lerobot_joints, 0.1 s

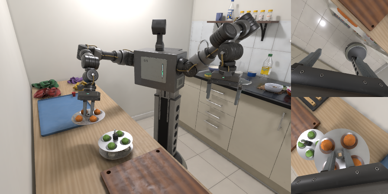R joints 105 19 -102 87 -59 -3 -53, 667 -79 182, 42 26 -87, 54 -84 1, 26. L joints -8 133 8 106 -73 40 119, 388 527 320, 0 0 -100, 0 -100 0, 110. Torso joints 737. Base. Camera 1187 655 643, -76 -52 -39, -57 82 0
{"right_j1.pos": 104.8, "right_j2.pos": 19.0, "right_j3.pos": -102.4, "right_j4.pos": 86.8, "right_j5.pos": -59.3, "right_j6.pos": -3.4, "right_j7.pos": -53.4, "right_grip.pos": 23, "left_j1.pos": -8.0, "left_j2.pos": 133.4, "left_j3.pos": 8.4, "left_j4.pos": 106.2, "left_j5.pos": -73.3, "left_j6.pos": 40.1, "left_j7.pos": 118.8, "left_grip.pos": 100, "t1.pos": 737.1, "forward.pos": 0.0, "left.pos": 0.0, "turn_left.pos": 0.0}

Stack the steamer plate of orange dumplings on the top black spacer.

{"right_j1.pos": 104.2, "right_j2.pos": 15.2, "right_j3.pos": -101.7, "right_j4.pos": 83.3, "right_j5.pos": -57.3, "right_j6.pos": -0.1, "right_j7.pos": -59.4, "right_grip.pos": 19, "left_j1.pos": -7.8, "left_j2.pos": 133.3, "left_j3.pos": 8.4, "left_j4.pos": 106.3, "left_j5.pos": -73.3, "left_j6.pos": 40.1, "left_j7.pos": 118.9, "left_grip.pos": 100, "t1.pos": 737.2, "forward.pos": 0.0, "left.pos": 0.0, "turn_left.pos": 0.0}
